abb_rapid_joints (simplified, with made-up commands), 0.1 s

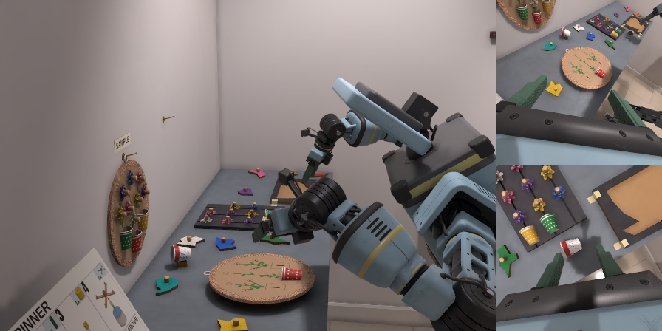R joints 47 95 -1 122 -100 85 48, 454 -482 936, 39 -18 -91, -29 -95 7, 58. L joints 65 82 -3 113 123 -72 151, 465 341 1049, 40 -71 -58, -86 -50 1, 110. Torso joints 306. Base. Camera 352 1472 1506, 16 -95 -26, -99 -16 -1
T_ROB_R: MoveAbsJ [47.3,94.9,-0.7,122.5,-100.0,84.7,48.4], v10, fine, tool0;
T_ROB_R: g_MoveTo 58.0;
T_ROB_L: MoveAbsJ [65.5,82.1,-2.6,113.0,123.5,-72.4,150.6], v10, fine, tool0;
T_ROB_L: g_MoveTo 110.0;
Set_torso [305.7];
Set_base [0.0,0.0,0.0];

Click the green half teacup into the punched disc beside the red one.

T_ROB_R: MoveAbsJ [54.8,92.3,-8.0,121.7,-100.3,85.1,46.4], v300, fine, tool0;
T_ROB_L: MoveAbsJ [65.6,82.1,-2.7,113.0,123.5,-72.5,150.6], v10, fine, tool0;
Set_base [0.0,0.2,0.0];
